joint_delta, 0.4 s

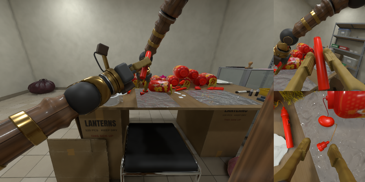R joints 126 31 -7 81 126 19 96, 554 -539 62, 34 -30 -89, -93 -22 -29, 40. L joints 49 -9 108 79 -18 -17 96, 365 -321 226, -2 -94 33, -86 19 48, 18. Torso joints 274. Head -46 18. Camera 152 -67 241, 66 -68 -32, -72 -70 1

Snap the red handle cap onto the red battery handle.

R464542586398607665523497 L500500500500500500500490
